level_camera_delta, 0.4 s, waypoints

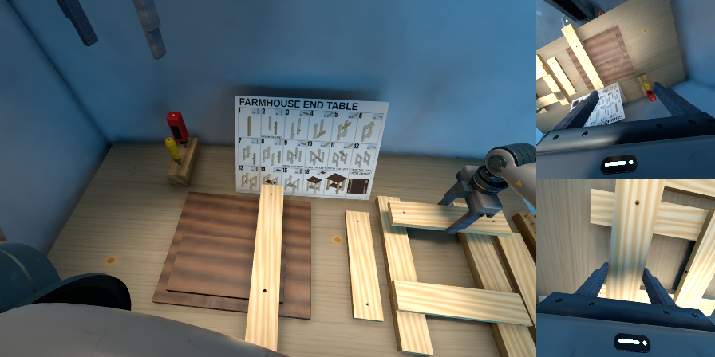R 534 693 377, 1 100 1, -11 1 -99, 77. L -244 213 445, 0 100 0, -95 0 32, 128. Base. Head 19 53. Camera 802, 0 80 60, 100 0 0

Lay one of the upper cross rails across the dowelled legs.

R504521532500500500490 L500500500 B500500500
